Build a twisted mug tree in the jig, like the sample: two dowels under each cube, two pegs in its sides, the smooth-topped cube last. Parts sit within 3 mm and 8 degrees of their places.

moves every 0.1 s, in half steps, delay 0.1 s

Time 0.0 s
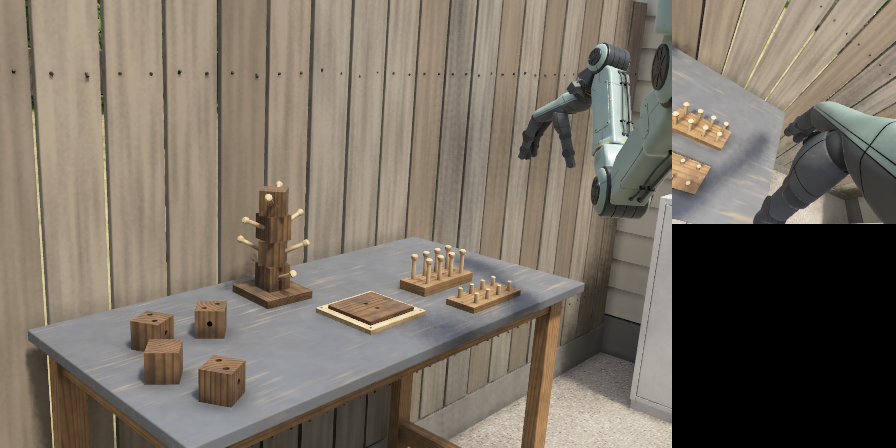C514 R630562677500600500444500583115t519487648i527625649m505626650r484626645e644567596

hold
Rm500498500
Ri497500500m500477498r500488501
Ri495500500m501448482r500451492
Ri493500499m502437455r502431465
Rm502456450r503443438
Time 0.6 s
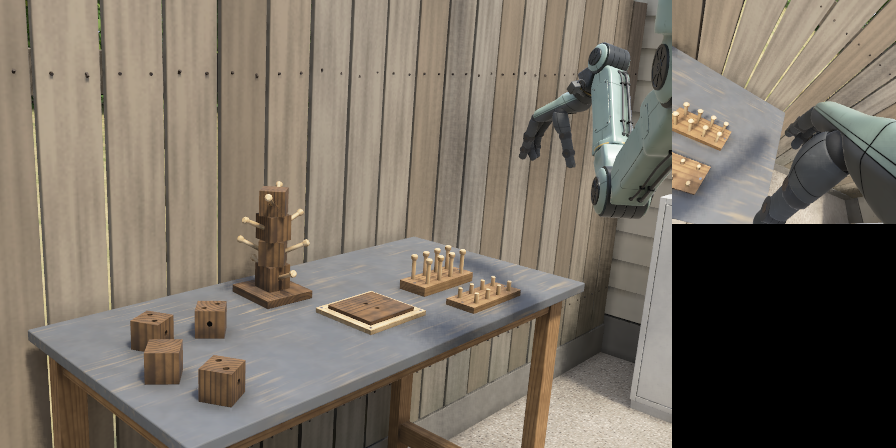C514 R630562677500600500444500583111t519487648i525625649m505609649r484617646e644567596

Rm502482466r504475446
Rr501495472
Rm500498492r500500492
Ri500501500m500500495
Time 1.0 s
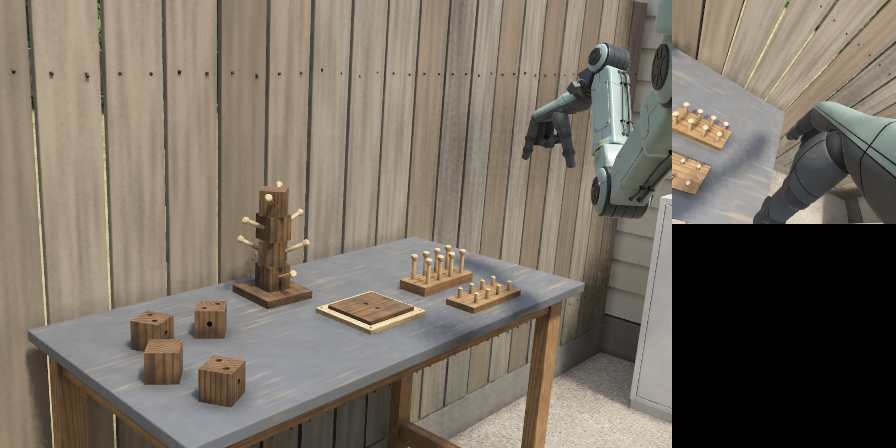C514 R630562677500600500444500583081t520487647i520621650m508553596r487549584e644567596

R490512494501500498500t500503501i500497500
R473528483503502495500t500507501i500493500m500500499
R454548472505504492500t500510501i500491500
R442562461507506488500t500511500i500491500
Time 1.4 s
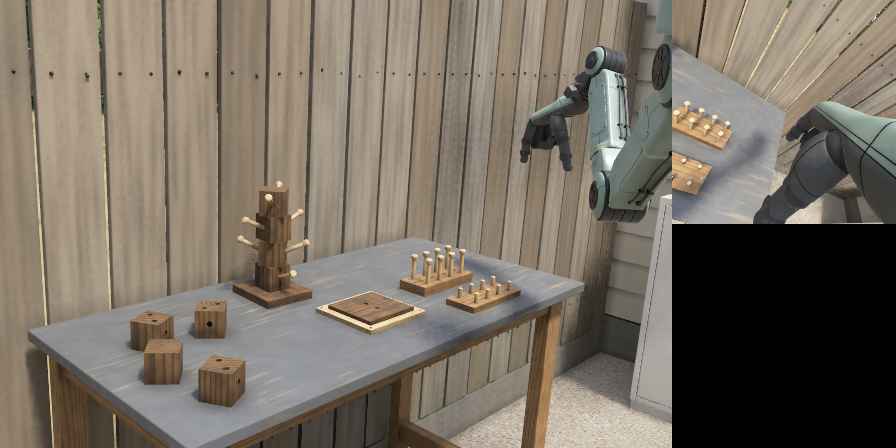C514 R627565676502600501444500583075t520490648i520616650m508553590r487549580e641570594

R436570455507506488500t500510500i500490500
R437570454506506487500t500510500i500490500
R436570455507506485500t500510500i500490500
R433570456508506486500t500511500i500490500
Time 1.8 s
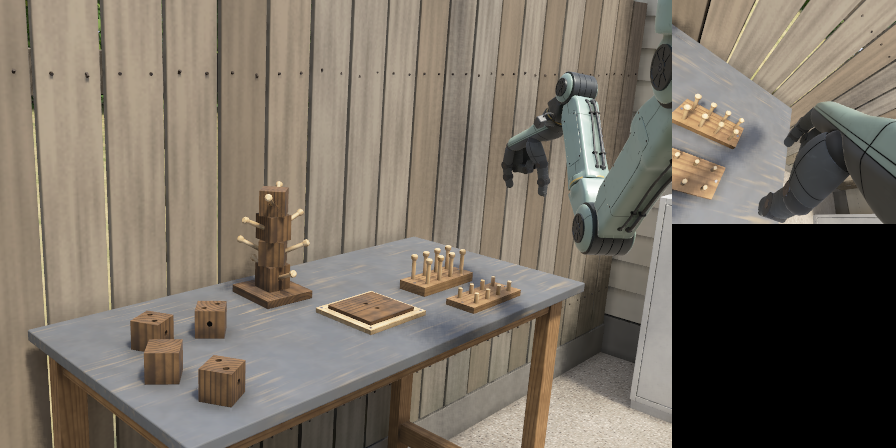C514 R614579667511599506448500585055t520504649i520604650m508552590r487549580e631584580

R434570454507504488500t500511500i500489500
R436570455506504487500t500510500i500489500
R436570455506506487500t500510500i500489500
R436570455507506488500t500510500i501489500
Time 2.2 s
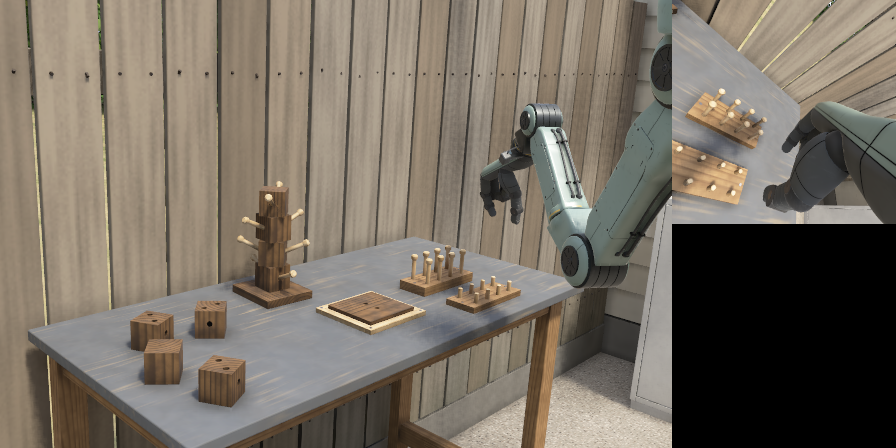C514 R600595657521597511452501588035t520518649i520590650m508552590r487549580e622594564

R436572455507506488500t500510500i501489500
R436572455507506485500t500510500i500495500
R439574458507504488500
R443578462506504490500t500507498i501491498m500500499r500500499
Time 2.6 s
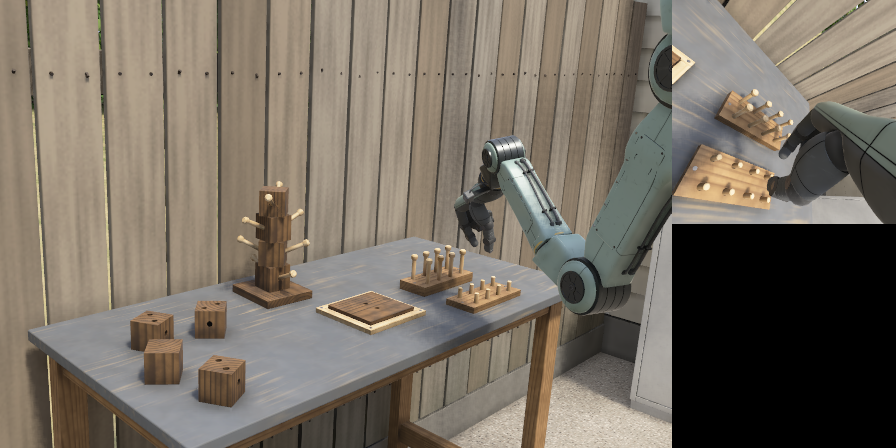C514 R586610647532594515456501590016t520530649i521578650m508552590r487549580e617600548

R457572471505504492500t500501500i500498500m500501500r500499500
R474558481503502495500t500502500m500500501
R487538490t500506499i500495499m500500499r500500499
Rt502517495i503483494m500500496r500500497
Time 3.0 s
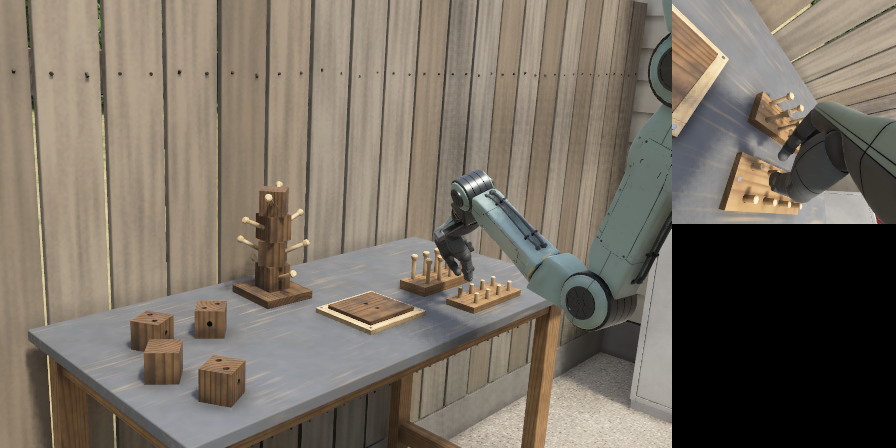C514 R577626641539591517459500591010t520534648i521575650m508553590r487548580e617603539

R500502500t500499500i500501500m500500501r500501500
Rt499494502i498509502m500500502r500500501
Ri498511503r500500502
R500506500
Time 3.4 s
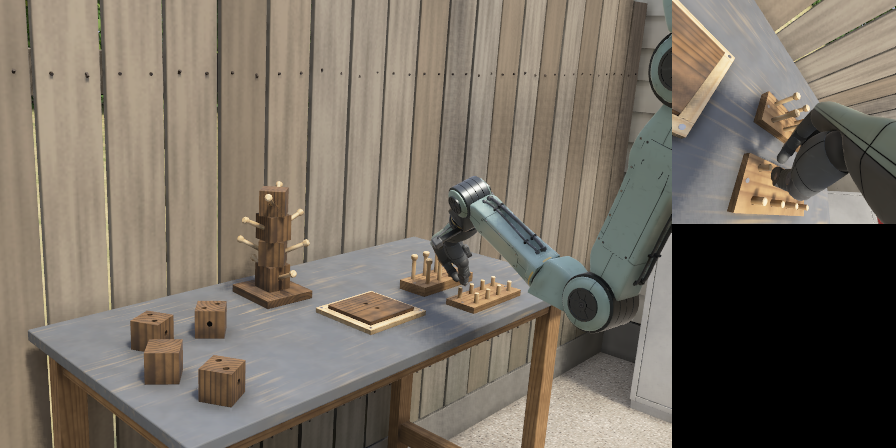C514 R576628641539591517459500591004t520539648i521572649m508552589r487549579e617603539

R502518501
R502526501
R500526500
R500516500
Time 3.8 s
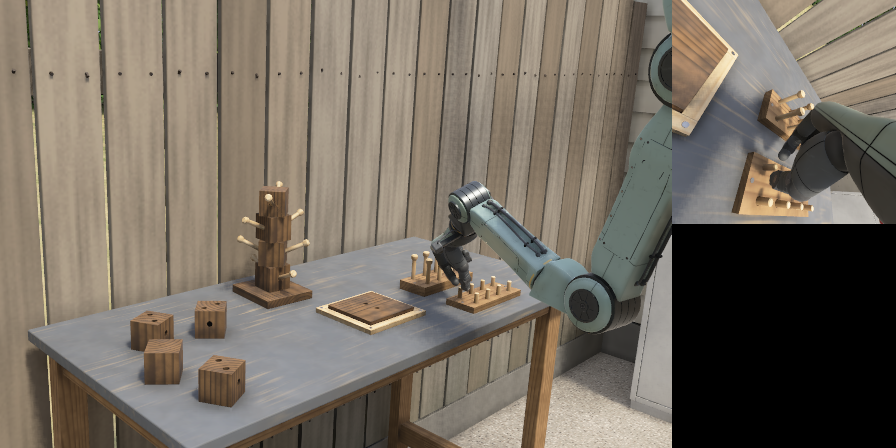C514 R577631641539591517459500591009t519536649i521575650m508553590r487548580e618603538

R500506500
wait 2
R500500500t500503500i500499500
R498502499t500506500i500497500
hold
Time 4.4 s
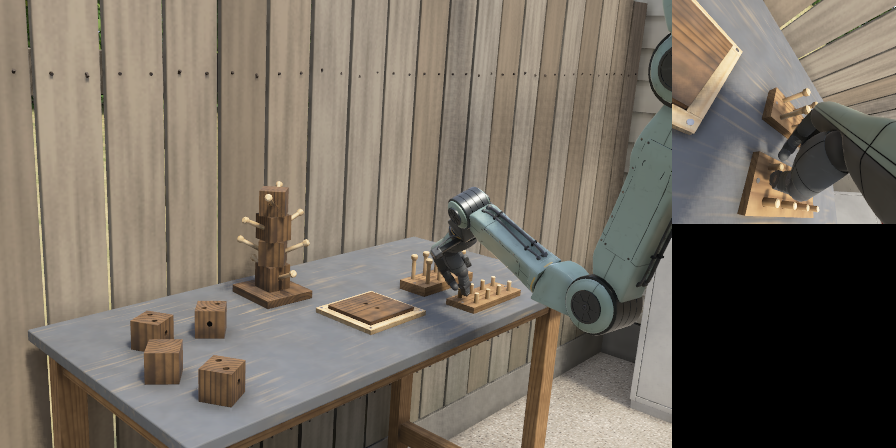C514 R577633641538591517459500591008t519537649i521575650m508553590r487548580e618603537

Rt500505500i500496500
Rt500504500i500496500
Rt500504500i500496500
Rt500505500i501496500
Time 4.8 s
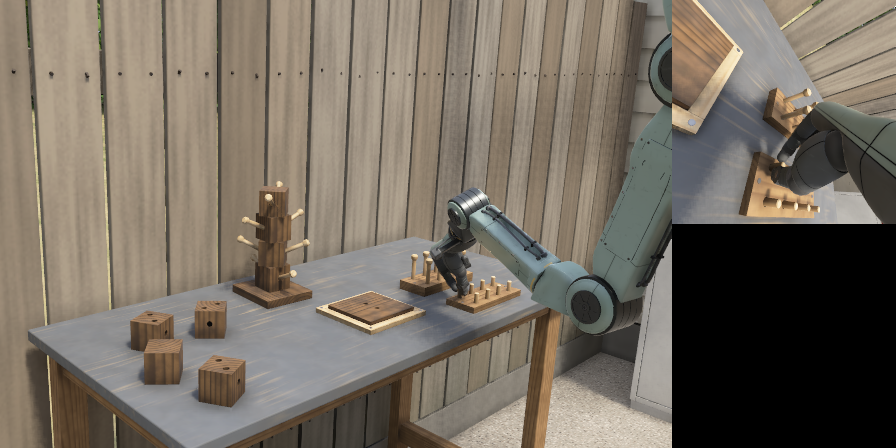C514 R576634641538591517459500591000t519543649i521571650m508553590r487548580e618603537

Rt500504499i500497499m500500499r500500499
Rt501508497i501492497m500500496r500500497
Rt502512495i502488495r500500496
R500498500t502511496i502490496m500500496r500500496
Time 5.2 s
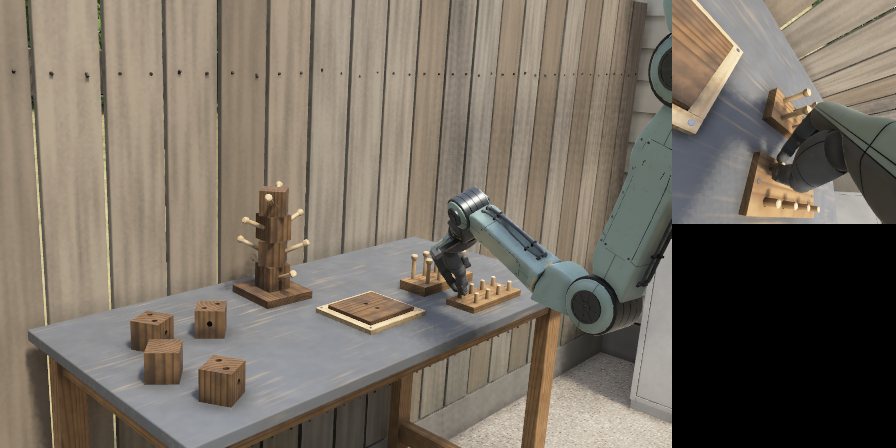C514 R576634641538591517459500591000t519545649i522569650m508553588r487548579e618603537

R498480499t501510497i501491497m500500496r500500496
R490460496502498501500t501508498i501493498m500500496r500500497
R462456486502492501500m500500496r500500497
R431460474502488501500t501507498i501494498m500500496r500501497
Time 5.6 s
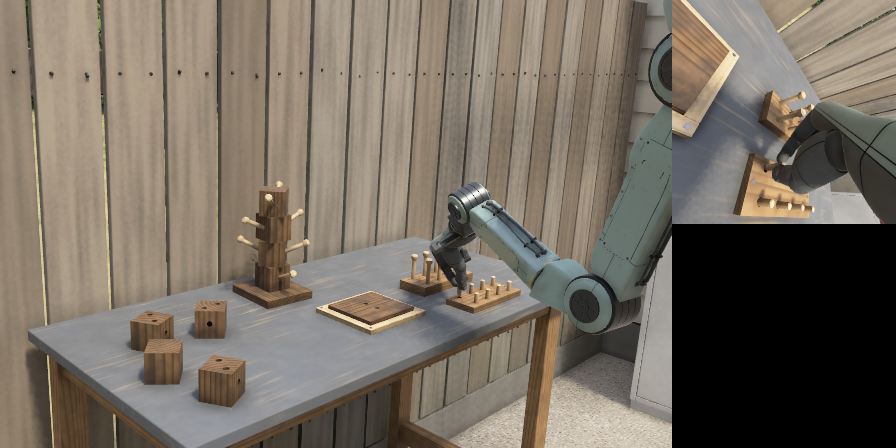C514 R575629641538591518458499591000t519545648i522569650m508553583r487548573e617603538

R412474467502484501500m500500496r500501497
R404486464502482501500m500500497
R402492465502482501500t502506498i501495499m500501498r500501498
R402494465501482503500r500502499
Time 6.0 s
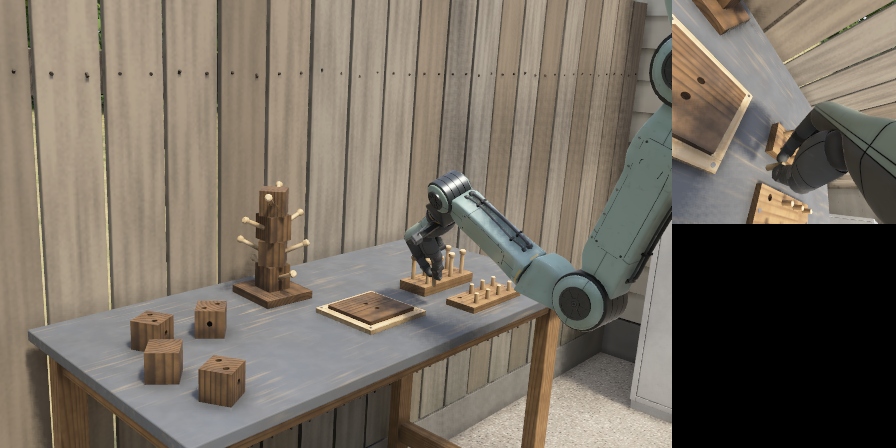C514 R557623634535591524448498585000t519545649i522569650m508553578r487549570e611602539

R401496462501482503500
R401502462502482504500
R405508467502482504500t500505499m500499501
R415518471501482503500r500500501
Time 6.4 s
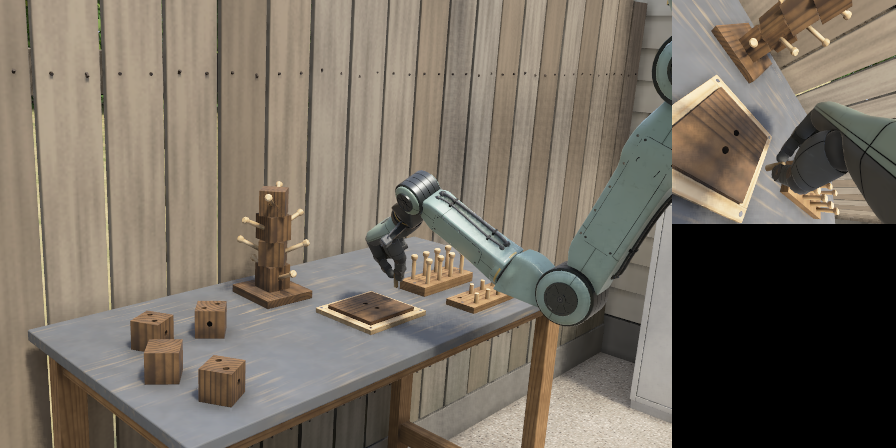C514 R535622626530591530437496577000t520545648i522570650m508554577r487551569e604600539

R442528480501488503500
R473536490t501506498
R493524496501498503500
hold
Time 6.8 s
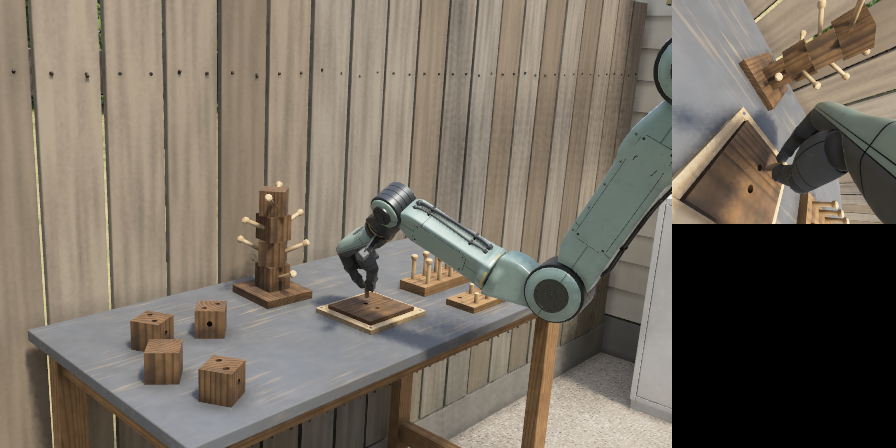C514 R521628622527590533431495572000t519545649i522569650m508553578r487551570e599598538

hold
hold
hold
R502502501502500504500
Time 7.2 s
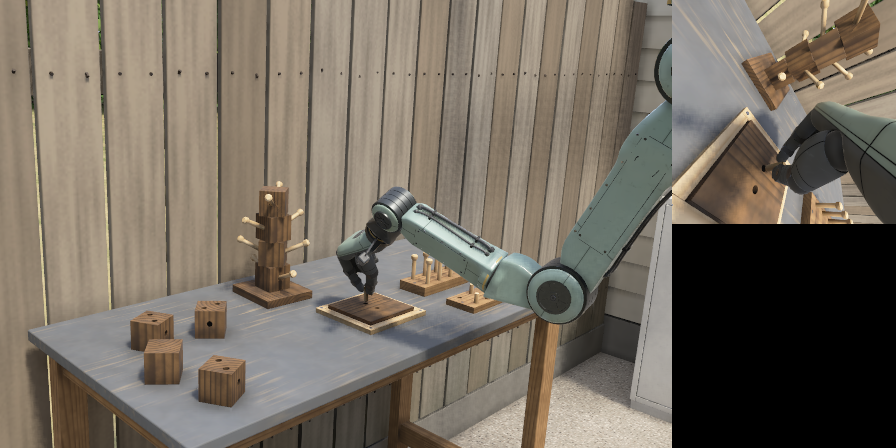C514 R521629622526591533430494571000t519545648i522569650m508553578r487551570e600599538

R503504499506500506500
R504506498504500505500
R501506498
R500506500
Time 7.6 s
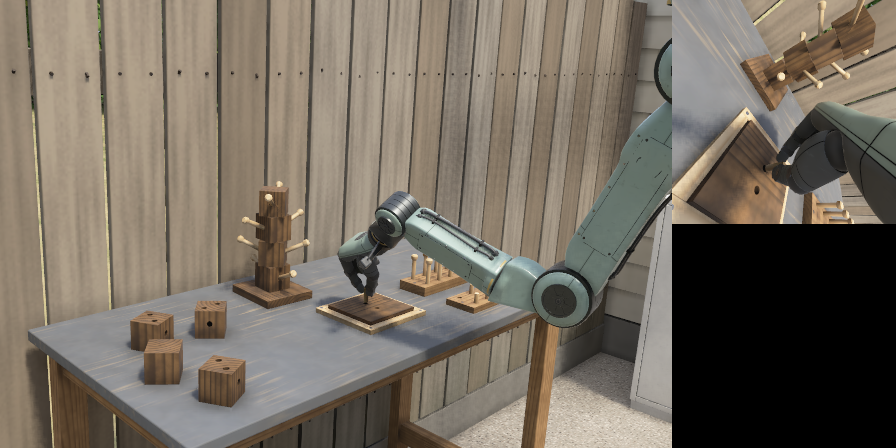C514 R522630622523591536430490571000t519545648i522569650m508553578r487551570e602600536

R499506502
R500506500
R500506500t502505499m500500501r500499500
R500506500
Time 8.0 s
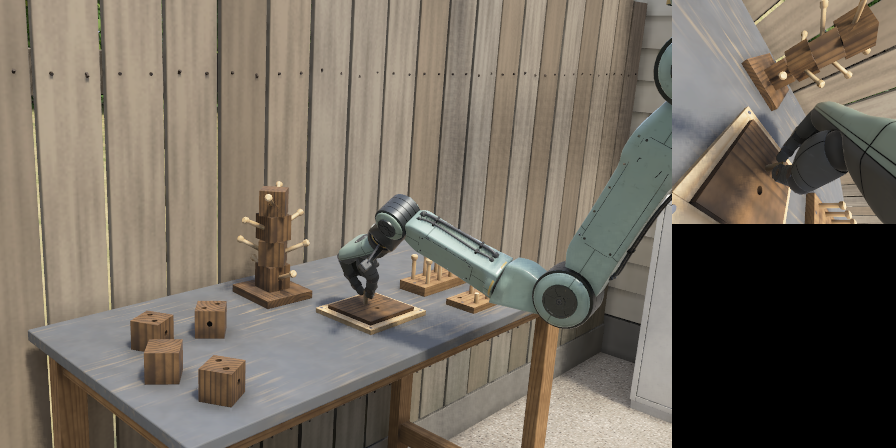C514 R522631622523591536430490571000t519545648i522569650m508553578r487551570e602600536

R500506500
R500508500
R500508500
hold
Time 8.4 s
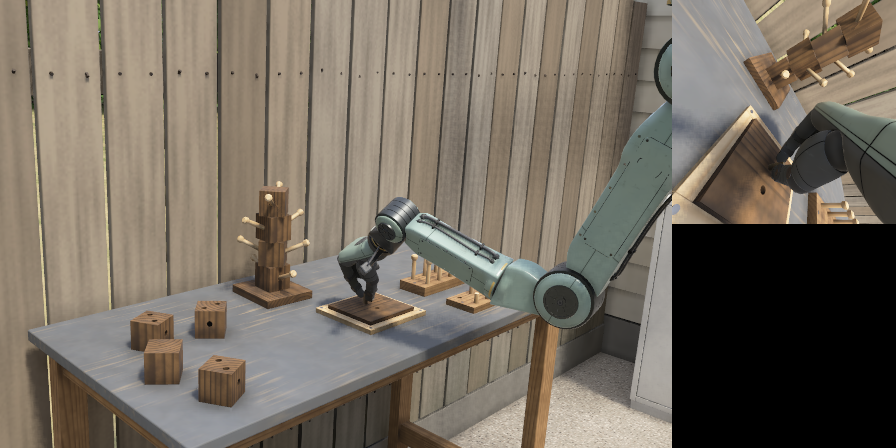C514 R521633622523591536430490571000t520545649i522569650m508553579r487550570e603600536

hold
hold
R500502500t501503499i500497499
Rt499500500i500499500
Rt500499500i500501500
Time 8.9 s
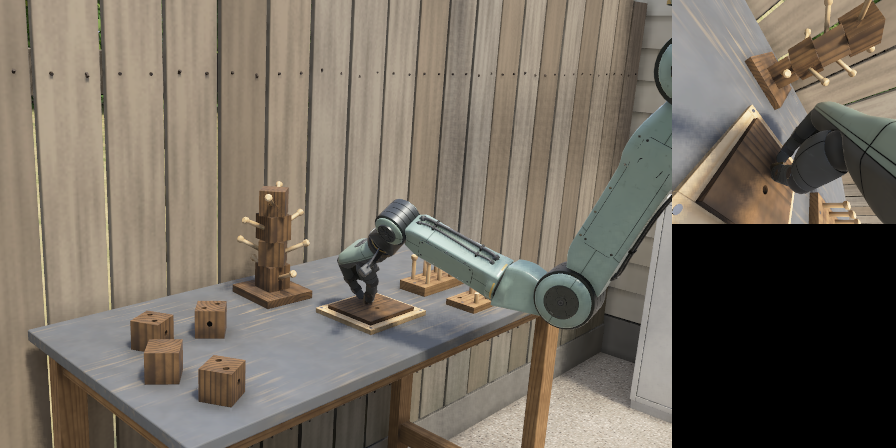C514 R522633622523591536430490571000t520544649i522569650m508553579r487550570e603600536

Ri500501500
Rt501499500i500501500
Ri500502500
Rt500495500i499505500
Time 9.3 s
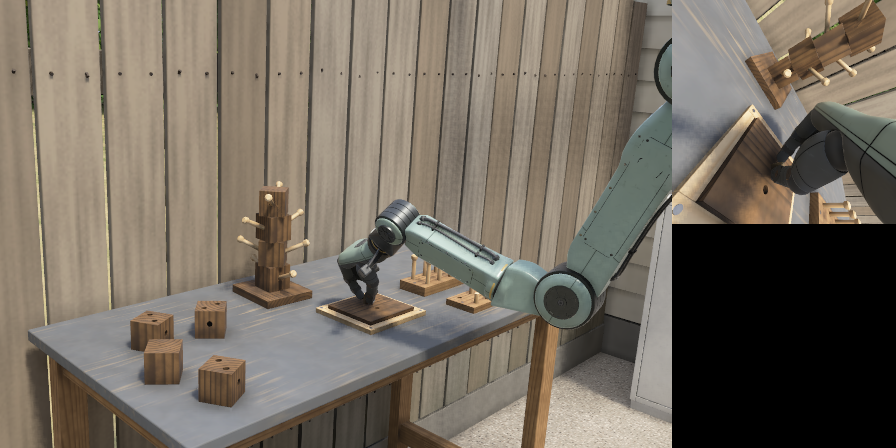C514 R522633622523591536430490571000t520543649i522571650m508553579r487550570e603600536

Rt500494500i499505500m500498504r500499505
Ri499503500m500499506r500499506
Rm500500505r500499507
Rt500499500m500501505r500499505
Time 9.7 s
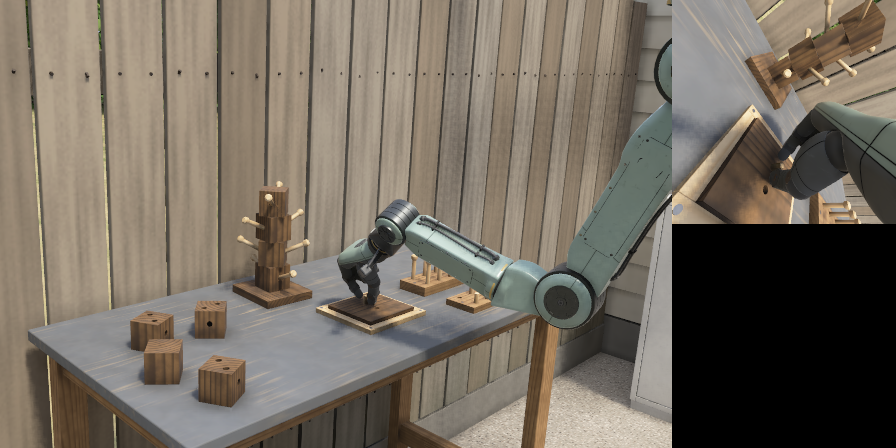C514 R522633622523591536430490571008t520537649i521576650m508552584r487549575e603600536

Rm500501504
Rr500500502
R502498501m500500502
R504480500
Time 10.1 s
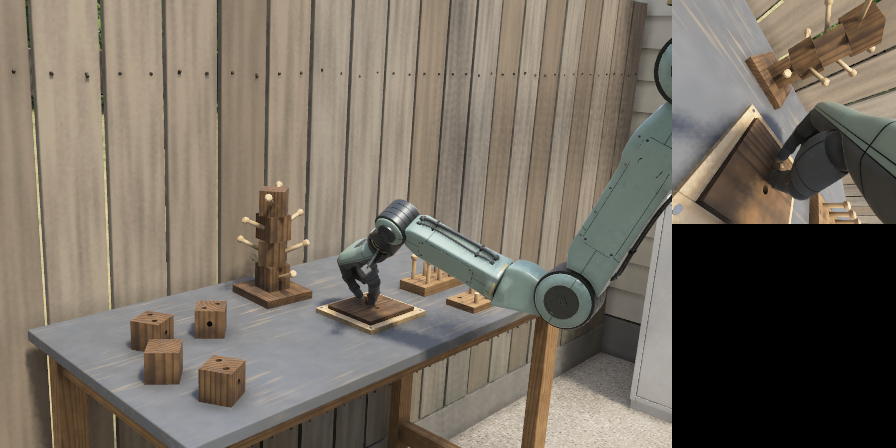C514 R522633622523591536430490571008t520537649i521576650m508553588r487548579e603600536

R513462501500498500500
R542458507498492499500
R575466511498488496500
R595478517498486496500
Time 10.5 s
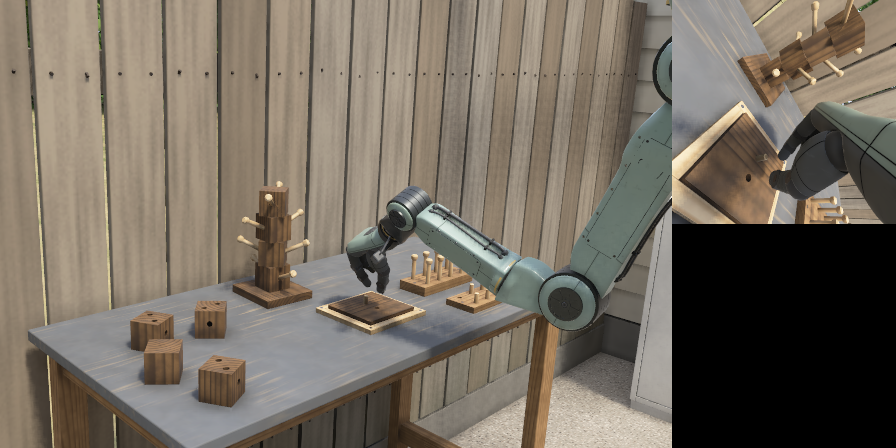C514 R528626623522591536427491568008t520537649i521576650m508552589r487549580e605601536

R602488518498484496500
R604494518498484496500
R604496518497486493500
R602500518497486493500
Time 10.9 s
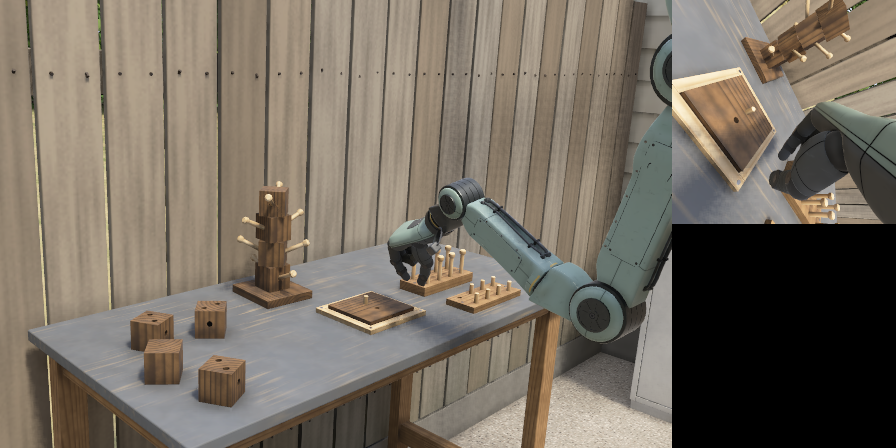C514 R548623626520591537420493560008t520537649i521576650m508552589r487549580e618604532

R602502518499484494500
R604504518499484494500
R602508518496486495500
R582524516496488495500
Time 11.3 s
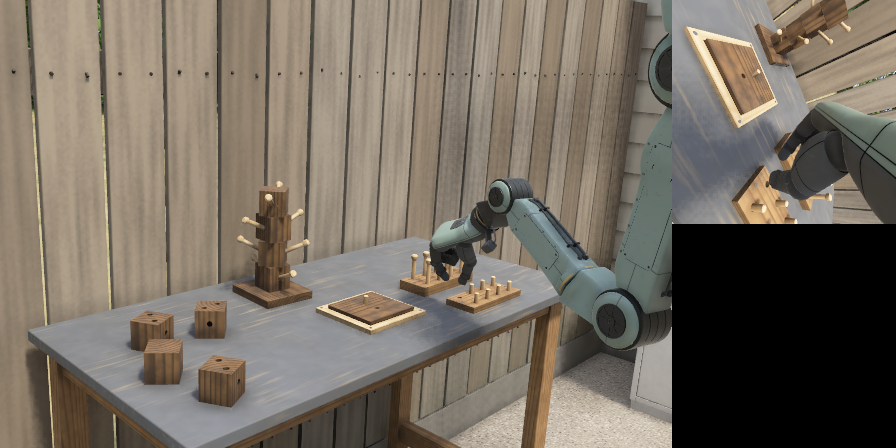C514 R574624630518591538413497548008t520537649i521576650m508552589r487549580e627606528

R560538514498490496500
R534544507
R511538502
R500522500
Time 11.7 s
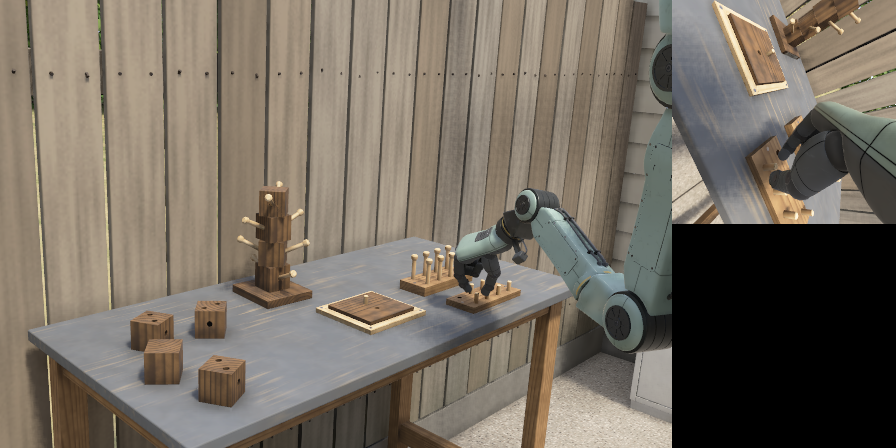C514 R585632632517591538410499543008t520537649i521576650m508552589r487549580e630606525

R498506499501500498500
hold
hold
R500500500t499503500i500498500
Rt500506500i501495500
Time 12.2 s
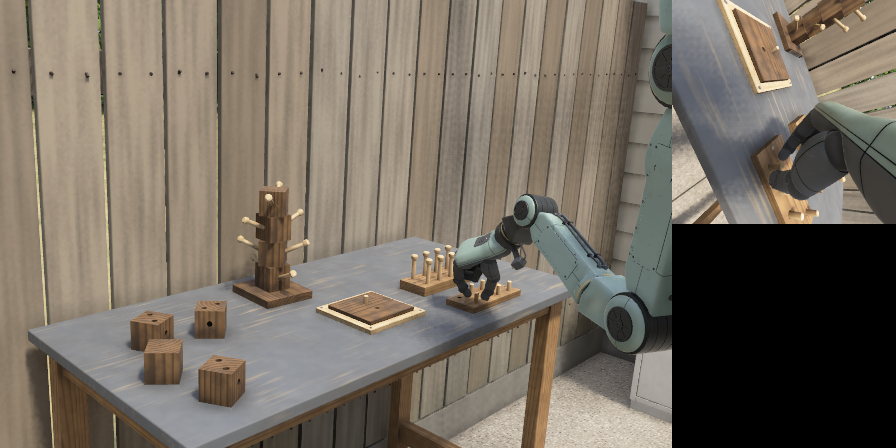C514 R585633632518591538410500543008t520537649i521576650m508552589r487549580e630606524

R500502500t500506500i501495500
Rt500506500i501494500
R500500500t499505500i500495500
Rt500503500
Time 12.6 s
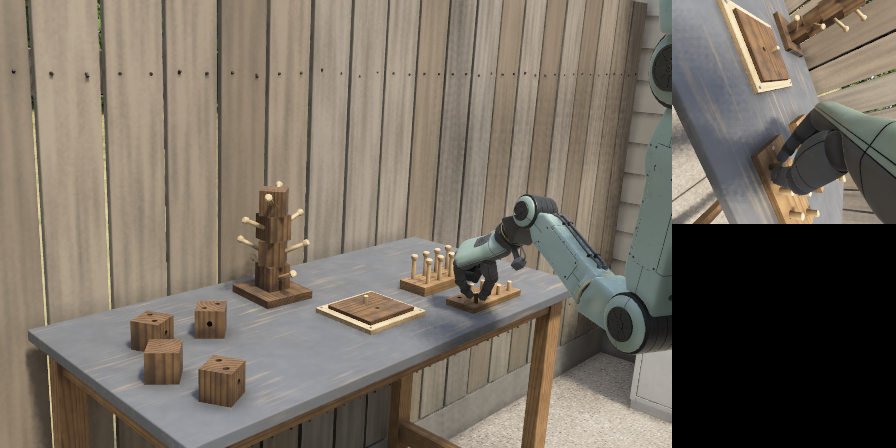C514 R585634632518591538410500543000t520543649i522570650m508552589r487549580e630606524

Rt501505498i501495498r500500499
Rt502510496i502491496m500500497r500500497
Rt502513495i502487495m500500496r500500496
Ri502488496m500500496
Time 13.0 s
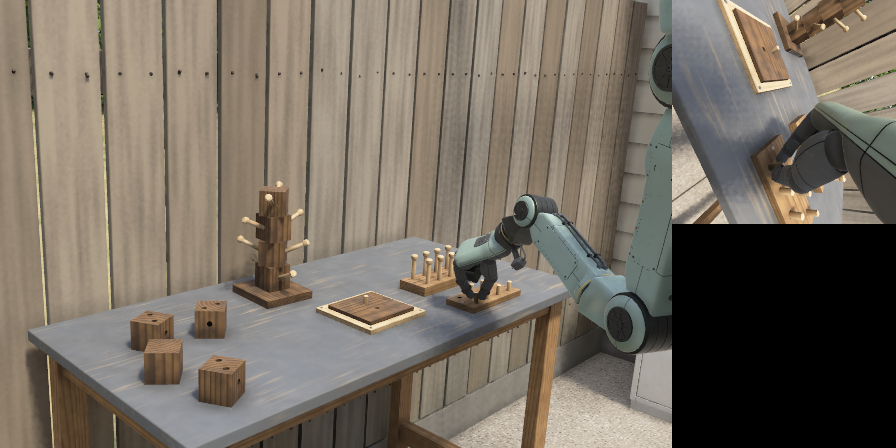C514 R585634632518591538410500543000t519544649i522568650m508552588r487549578e630606524

R500496500t501511497i501489497m500500496r500500497
R498478499t501509497i501491497m500500496r500500497
R490460496500498500500t501508497i501492497m500500496r500500497
R461456487500492500500t501507498i501493498m500500496r500501497
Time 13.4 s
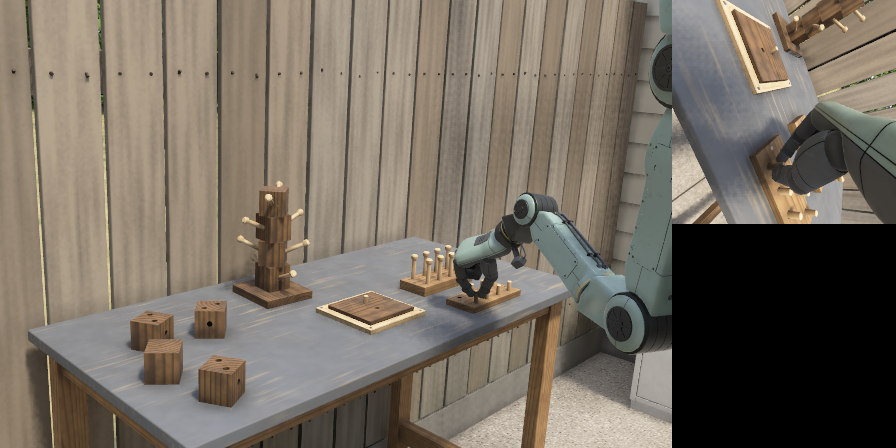C514 R585632632518591538410500543000t519545648i522568650m508553583r487549574e630606525

R428462479501488503500t502507498i501494498m500500496r500501497
R409474472501484503500r500501497
R400486468500482504500t502506498i501494498m500501498
R399492470500482504500i501495498r499501498
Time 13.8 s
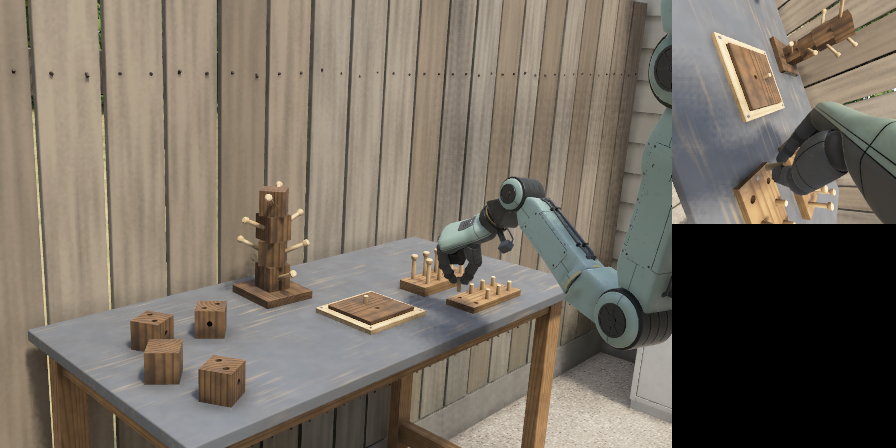C514 R571624628514590540407499535000t519544648i522568650m508553578r487550570e627606528

R400494471500482504500r499501499
R399496470500480504500t501506499m500500501r500501500
R400500468500480504500
R401508469500482504500r500500501
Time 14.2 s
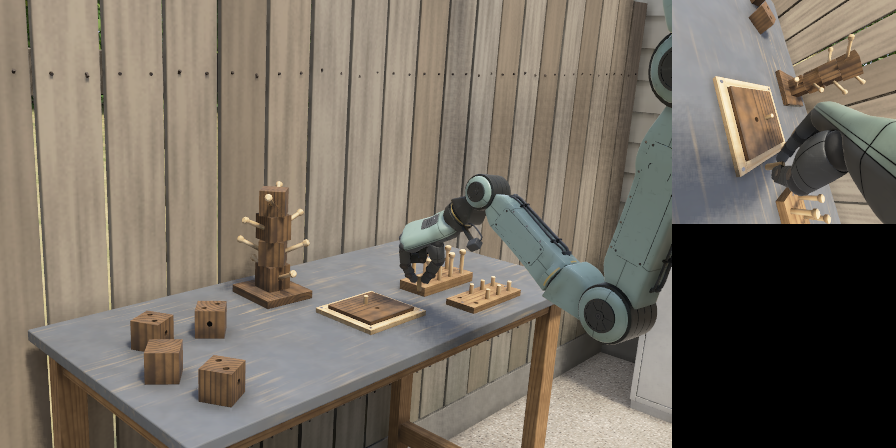C514 R548622622506591542403497522000t520544648i522568650m508554577r486551569e621605532

R410518475500484504500
R440530484500488504500
R472536492501494503500
R492524497
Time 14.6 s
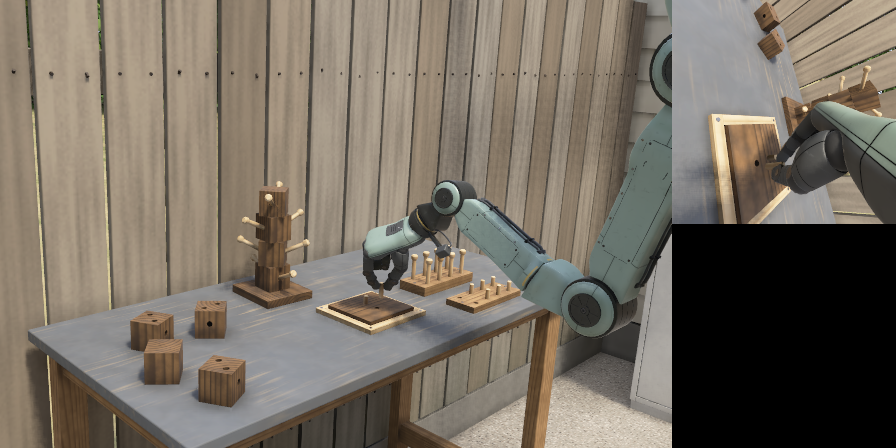C514 R529626616500591542401495511000t520544649i522569650m508554578r486551569e615603535

R500508500
hold
hold
hold
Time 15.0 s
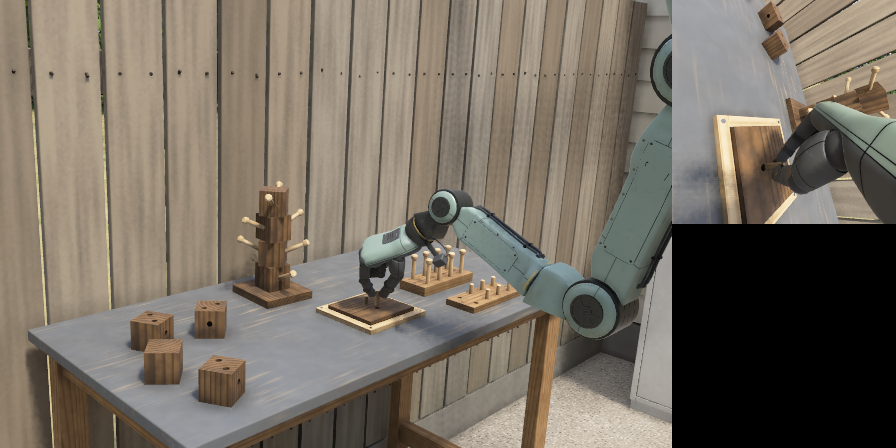C514 R528629616499591542401494510000t520544649i522569650m508554578r486551569e616604534

R500502500
R500504500499500497500
R500506500
R500506500
R500506500
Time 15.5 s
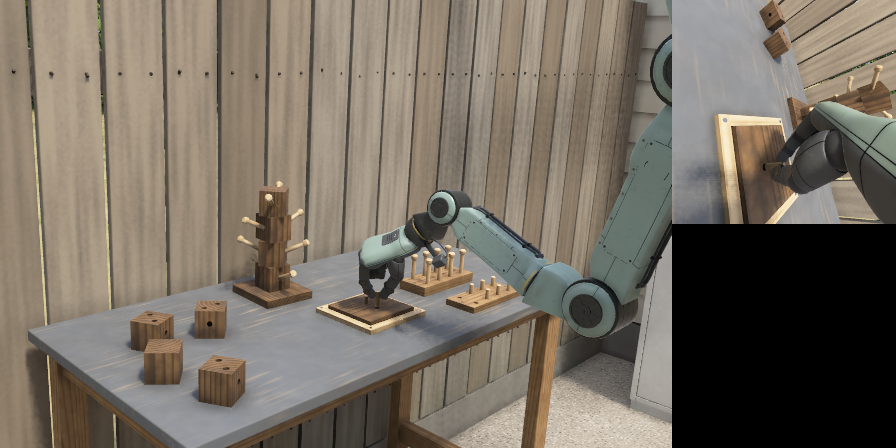C514 R528630616500591542401496510000t520544649i522569650m508554578r486551569e615603534

R500504500
R500504500
R500506500
R500508500
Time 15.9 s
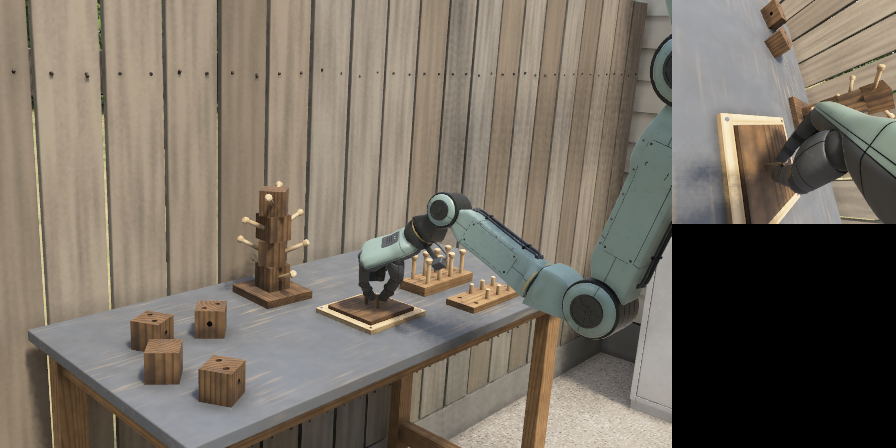C514 R528631616500591542401496510000t520544649i522569650m508554578r486551569e615604534

R500508500
R500508500
R500506500
R500504500
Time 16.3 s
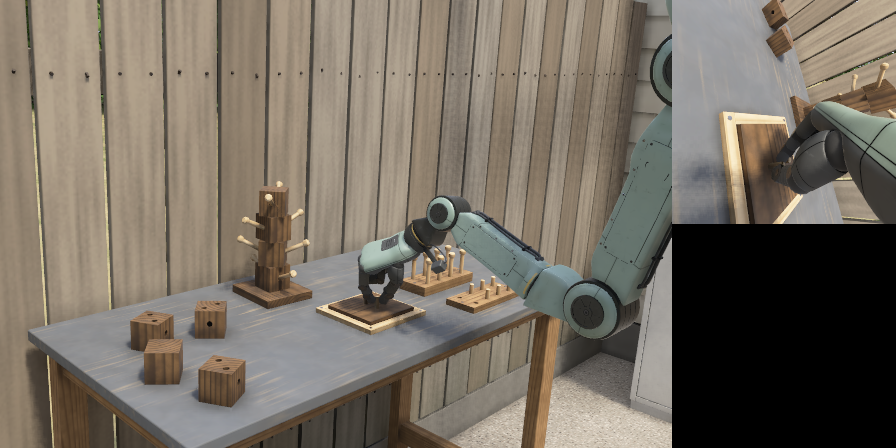C514 R528633616500591542401495510000t520544649i522569650m508554578r486551569e616604534

hold
hold
hold
Rt501503499i500498499
R500502500t499500500i500499500
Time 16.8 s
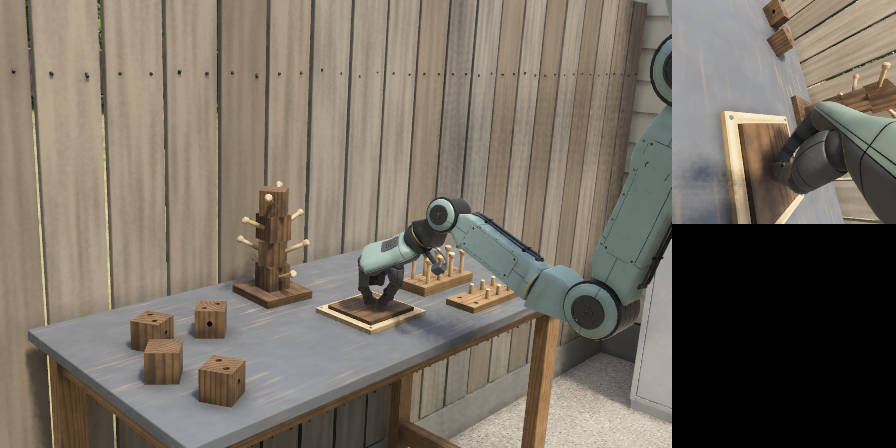C514 R528633616500591542401496510000t520544649i522569650m508554578r486551569e616604534

Rt500499500i500501500
hold
Rt501499500i500501500
Rt501499500i500501500
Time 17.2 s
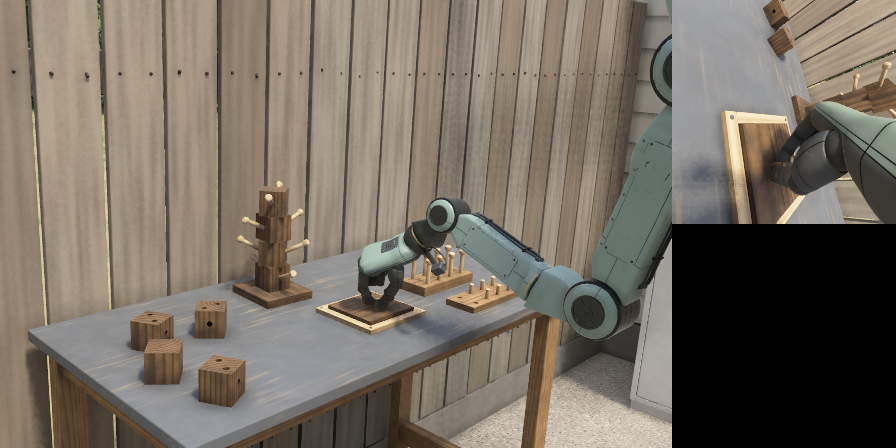C514 R528634616500591542401496510000t519543649i522570650m508554578r486551569e616604534

Rt500495500i499505500
Rt500494500i499506500m500499505r500498505
Ri499504500m500500505r500499506
Rt500498500m500501505r500499507
